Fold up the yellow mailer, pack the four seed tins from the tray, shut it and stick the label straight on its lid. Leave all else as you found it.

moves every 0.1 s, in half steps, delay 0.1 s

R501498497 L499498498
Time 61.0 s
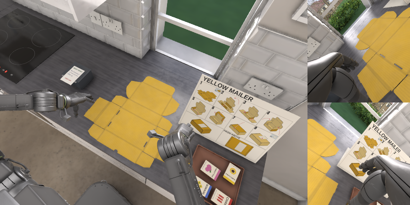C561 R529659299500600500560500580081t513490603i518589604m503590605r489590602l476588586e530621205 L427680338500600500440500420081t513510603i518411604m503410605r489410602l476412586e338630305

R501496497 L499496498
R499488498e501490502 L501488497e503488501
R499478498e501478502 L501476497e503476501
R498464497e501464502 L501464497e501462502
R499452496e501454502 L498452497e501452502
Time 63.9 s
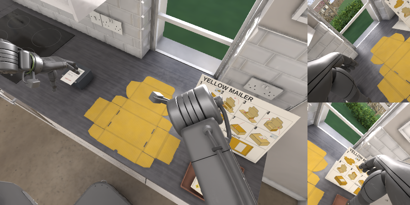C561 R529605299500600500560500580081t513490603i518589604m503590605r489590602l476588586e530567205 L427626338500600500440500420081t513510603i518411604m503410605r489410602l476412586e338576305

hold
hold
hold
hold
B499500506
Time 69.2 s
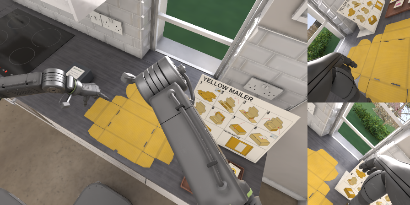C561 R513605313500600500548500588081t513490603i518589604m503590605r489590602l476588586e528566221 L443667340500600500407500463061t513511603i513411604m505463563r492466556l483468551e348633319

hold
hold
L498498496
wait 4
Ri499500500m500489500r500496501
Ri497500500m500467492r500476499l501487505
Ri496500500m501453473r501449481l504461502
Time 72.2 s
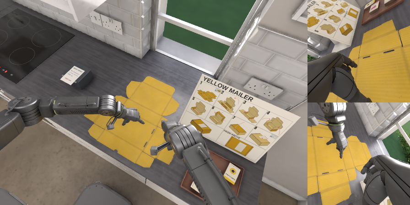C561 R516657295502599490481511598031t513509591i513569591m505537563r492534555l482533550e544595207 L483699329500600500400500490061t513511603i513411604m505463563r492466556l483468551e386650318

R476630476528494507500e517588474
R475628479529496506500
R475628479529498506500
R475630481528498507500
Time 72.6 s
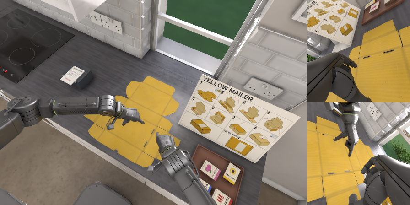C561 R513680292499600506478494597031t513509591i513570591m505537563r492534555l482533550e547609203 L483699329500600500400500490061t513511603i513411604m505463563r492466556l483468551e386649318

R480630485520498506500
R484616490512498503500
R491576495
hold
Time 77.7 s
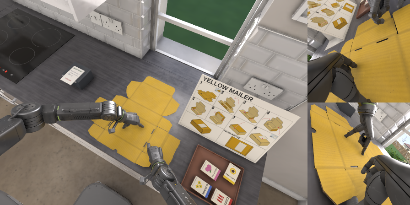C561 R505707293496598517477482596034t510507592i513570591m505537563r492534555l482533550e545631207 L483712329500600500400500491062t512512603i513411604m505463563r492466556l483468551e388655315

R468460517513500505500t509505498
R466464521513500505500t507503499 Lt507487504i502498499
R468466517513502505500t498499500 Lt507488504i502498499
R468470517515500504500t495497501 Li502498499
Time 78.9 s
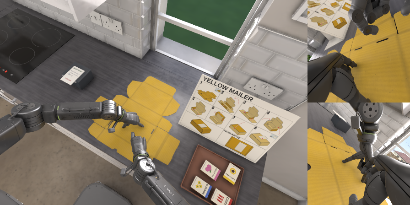C561 R484701305493595530478469592031t513509591i513570591m505537563r492534555l482533550e539644217 L482712329499600500400499492062t511511603i513410603m505463563r492466556l483468551e388655315

R465542519 Li501497498
R476540514
R486528507 Lt509490503i501496498
R495516503
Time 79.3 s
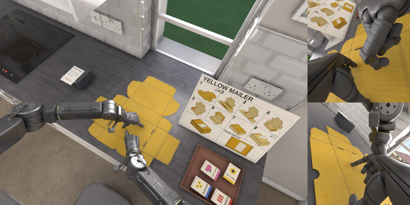C561 R478708308493595530478469592031t513509591i513570591m505537563r492534555l482533550e535650221 L482712329499600500400499492062t511511603i513410603m505463563r492466556l483468551e388655315

Lt510491503
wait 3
Lt510491503
hold
R504502498 Li501496498
Lt511491503
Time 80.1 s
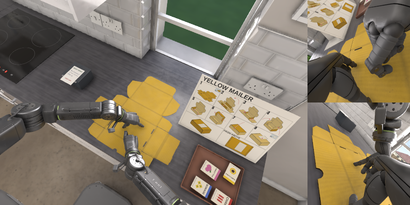C561 R478709308493595530478469592031t513509591i513570591m505537563r492534555l482533550e534650221 L482712329499600500400499492062t512511603i513410603m505463563r492466556l483468551e388655315

hold
hold
R532488483496500500500
R563476466490502498500 Li501496498
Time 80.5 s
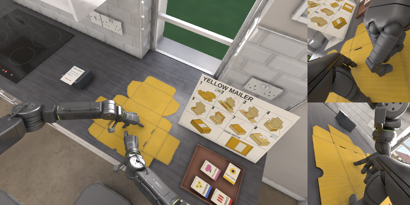C561 R478709308493595530478469592031t513509591i513570591m505537563r492534555l482533550e535649220 L482712329499600500400499492062t512511603i513409603m505463563r492466556l483468551e388655315

R595478449488502497500 Li501496498
R611490439485502496500 Lt511491503i501496498
R617500434483502497500e537424438
R614506437483504497500e531424448
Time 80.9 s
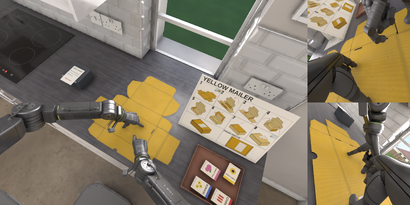C561 R493706299495597523478476595031t513509591i513570591m505537563r492534555l482533550e542638210 L482712329499600500400499492062t512511603i513409603m505463563r492466556l483468551e388655315

R592518450486504498500e518450463
R560532467
R526540485 Li501496498
R505538497497500499500
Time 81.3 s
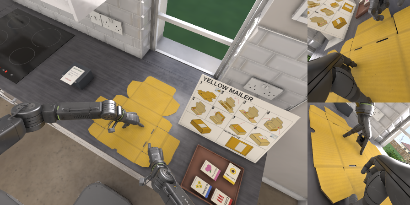C561 R508710291496599517480483596031t513509591i513570591m505537563r492534555l482533550e544633205 L482712329499600500400499492062t512511603i513409603m505463563r492466556l483468551e388655315

R492526506
R485514509
R481504511
R480504514 Lt512490502
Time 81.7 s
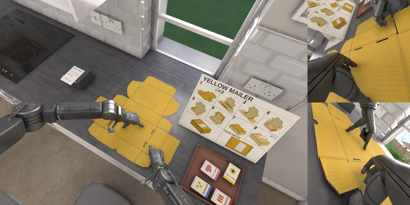C561 R507713292497599516480484597031t511510591i513570591m505537563r492534555l482533550e543635207 L482712329499600500400499492062t512511603i513409603m505463563r492466556l483468551e388655315

R485502511 Li501496498
R492500506t502499500
R496494502
R498488501t502499500
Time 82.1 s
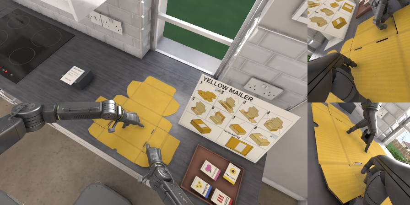C561 R504713293497599516480484597031t512509591i513570591m505537563r492534555l482533550e543636208 L482712329499600500400499492063t513511603i513409603m505463563r492466556l483468551e388655315

R498478501t501500500
R496472502 Lt512489503
R493466503504500503500
R487462506508500503500
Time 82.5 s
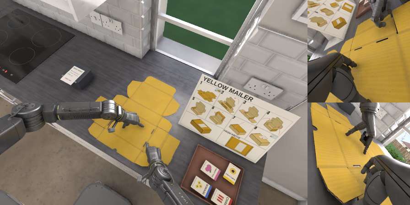C561 R504710293497599516480484597032t513509591i513570591m505537563r492534555l482533550e544634207 L482712329499600500400499492062t513511603i513409603m505463563r492466556l483468551e388655315

R485460509511500504500t499500500
R481458511512500503500
R476462514514500502500 Lt512489503i501496498
R472464515514500502500t500501499 Li501496498
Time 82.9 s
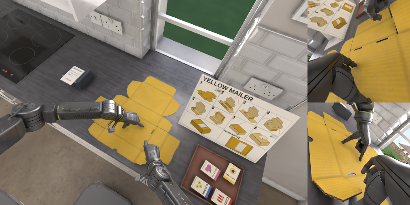C561 R501703295495597522480477595032t513509591i513570591m505537563r492534555l482533550e544634206 L482712329499600500400499492062t513511603i513409603m505463563r492466556l483468551e388655315

R470470516512500503500
R468476517512500503500
R466486521 Li500496498
R460498523 Lt510490502
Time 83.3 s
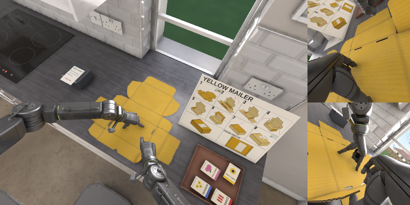C561 R496698298494595529480470593031t513510591i513570591m505537563r492534555l482533550e543637206 L482712329499600500400499492062t514510603i513409603m505463563r492466556l483468551e388655315

R454508528e487524544
R446516532e482530551 Li500497498
R441524534t500499500e477536555 Lt509490502i500497498
R441532534e471542551 Li500497498
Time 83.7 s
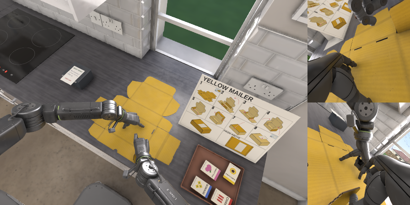C561 R488699303494595530480469593031t512510591i513570591m505537563r492534555l482533550e540642214 L482711329499600500400499492062t514510603i513409603m505463563r492466556l483468551e388655315

R448540531e470544545 Li500497498
R458544524
R470542516 Lt508490503i500497498
R481536511t501500500 Li500497498
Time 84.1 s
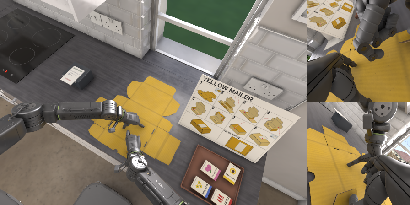C561 R479706307494595530480469593031t512509591i513570591m505537563r492534555l482533550e535649221 L482711329499600500400499492062t514510603i513409603m505463563r492466556l483468551e388655315

Li500498498
Lt507491502
R500504500
hold
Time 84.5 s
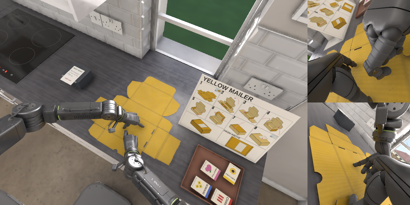C561 R478709309494595530481469593031t513509591i513570591m505537563r492534555l482533550e534651221 L482711329499600500400499492062t514510603i513409603m505463563r492466556l483468551e388655315

Lt507491502
Lt506491502i499498498
Re496512491
R501500502t500499500e485536474
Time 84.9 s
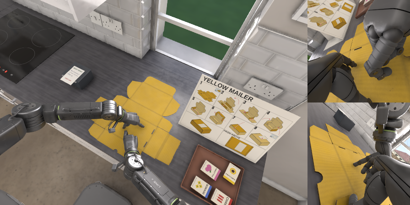C561 R478709308494595530480469593031t513509591i513570591m505537563r492534555l482533550e534651221 L482712329499600500400499492062t514511603i513409603m505463563r492466556l483468551e388655315

Re473558457
Re460572448
Re453574447
Re442576448 Lt506491503i500498499
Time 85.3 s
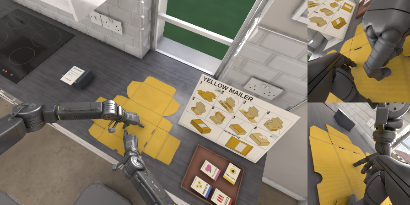C561 R477709309493595530480469593032t513508591i513570591m505537563r492534555l482533550e528662214 L482711329499600500400499492062t514511603i512409603m505463563r492466556l483468551e388655315

Re435576451
Re425576453 Lt505491502
Rt500501500e413574457 Lt505491502
Re402572460
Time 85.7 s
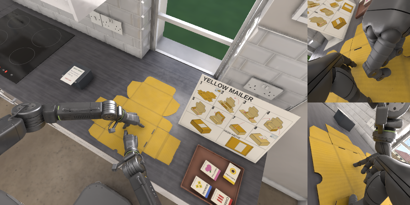C561 R477709309493595530480469593032t513509591i513570591m505537563r492534555l482533550e516674206 L483712329499600500400499492062t513511603i512409603m505463563r492466556l483468551e388655315

Re411558471
hold
R503502501 L496524497499498498500i501499499
Li501499499
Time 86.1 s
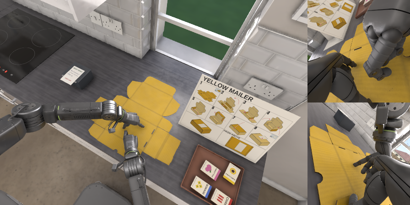C561 R478709308493595530480469593031t513509591i513570591m505537563r492534555l482533550e506681203 L482711329499600500400499492062t513510603i513409603m505463563r492466556l483468551e388655315

Lt505492502
Lt504491502
L495524498
R513484494t500499499 Lt504492503
R534454482500498500500
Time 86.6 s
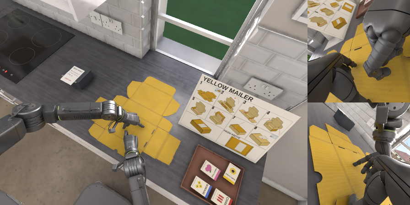C561 R478709308494595530480469593031t513509591i513570591m505537563r492534555l482533550e506681202 L483711329499600500400499491062t513511603i513409603m505463563r492466556l483468551e388655315

R561432474 Lt504492502
R584428472500496500500t500499500
R599444489498496501500
R608468518496498500500
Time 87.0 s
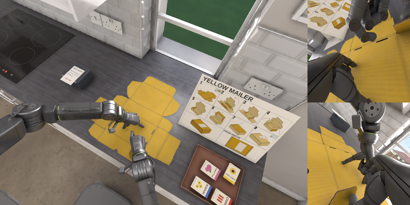C561 R490698304493595530479469593032t513509591i513570591m505537563r492534555l482533550e517674199 L483711329499600500400499491062t513511603i513409603m505463563r492466556l483468551e388655315

R611486543493500499500 Lt504492502
R611498558492502497500
R608504564492502497500 Lt504493502
R605512568490502498500
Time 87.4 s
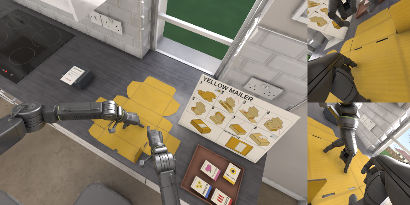C561 R509696312494596526479473594032t513509591i513570591m505537563r492534555l482533550e525666206 L483712329499600500400499491062t513511603i513409603m505463563r492466556l483468551e388655315

R600522572490502498500
R593532576489502496500
R586540579489502496500 L495524498i500498499
R579546580489500496500 Lt503493502
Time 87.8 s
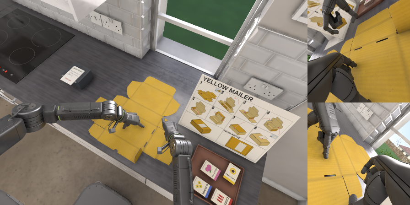C561 R526701324495598520479479596032t513509591i513570591m505537563r492534555l482533550e526662221 L483712329499600500400499491063t513511603i513409603m505463563r492466556l483468551e388655315

R563550568491500495500
R539552546494500496500
R516550525 Lt503494501
R500546513
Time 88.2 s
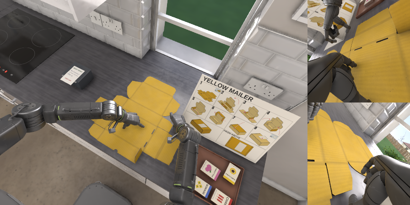C561 R534709333496599516479483596032t513509591i513570591m505537563r492534555l482533550e521659235 L483712329499600500400499491063t513511603i513409603m505463563r492466556l483468551e388655315

R489534510
R485520511 Lt503495501
R484510512
R483504510 Lt503496500
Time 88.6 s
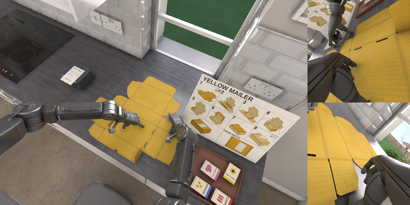C561 R532713335496599516479483596032t513509591i513570591m505537563r492534555l482533550e519660237 L482711329499600500400499491062t513511603i513409603m505463563r492466556l483468551e388655315

R486502507t500501500
R489502505 Lt503495501i501499499
R492498506 Li501499499
R494492505t503501500 Li501499499
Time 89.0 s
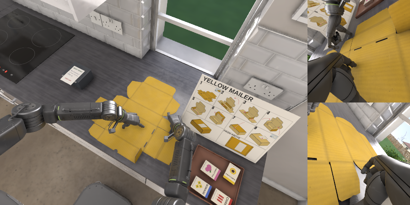C561 R531713335497599516479484596032t510508591i513570591m505537563r492534555l482533550e518660238 L483712329499600500400499491063t513512602i512409603m505463563r492466556l483468551e388655315

R494482505 Li501499499
R492474506t505502499
R488468508t505502499
R485462509505500502500
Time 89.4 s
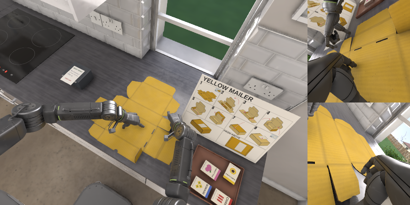C561 R531709336497599516478484596032t510508591i513570591m505537563r492534555l482533550e519660237 L483712329499600500400499491063t513512602i512410603m505463563r492466556l483468551e388655315

R479458512511500504500t506502499
R473458513512500503500 Li502498499
R468460517513502505500t507503499 Li502498499
R465466519513502505500 Li502498499
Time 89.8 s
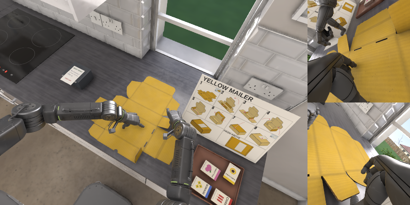C561 R528702337495597522479478595031t510509591i513570591m505537563r492534555l482533550e521660235 L483712329499600500400499491063t513512602i512410603m505463563r492466556l483468551e388655315

R462470522515502504500t508502499 Lt502494501i502498499
R460478523515500504500 Li502498499
R456490525
R455504526t504498500
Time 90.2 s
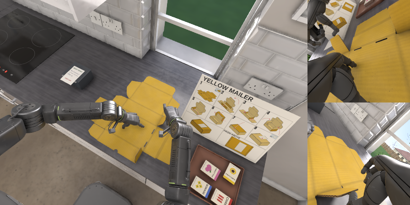C561 R522696341493595529479470593028t516513590i513570591m505537563r492534555l482533550e520661234 L482712329499600500400499491063t513511602i512409603m505463563r492466556l483468551e388655315

R451516527t502497500 Li502498499
R446526530t500496500 Li502499499
R441536534t500494500
R440536537t499494500
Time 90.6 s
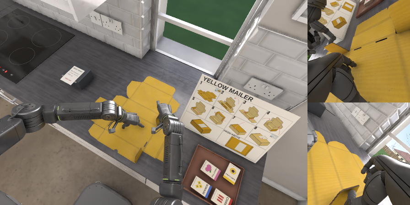C561 R513699346493595529479470593030t517510591i513570591m505537563r492534555l482533550e515662238 L482712329499600500400499491063t513511602i513409603m505463563r492466556l483468551e388655315

R445536533t498496500 Li502499499
R452542525t497497500
R465544519t497498499
R476540514t497499499 Li501499499
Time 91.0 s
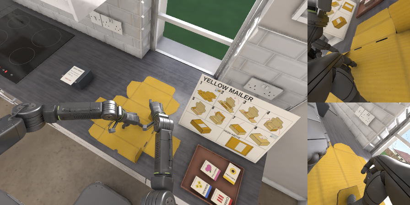C561 R505705350493595530479469593034t514507591i513570591m505537563r492534555l482533550e509664243 L482712329499600500400499491063t513511602i513409603m505463563r492466556l483468551e388655315

R486530509t498500499 Li501499499
Rt499501499 Li501499499
Li501500499
hold
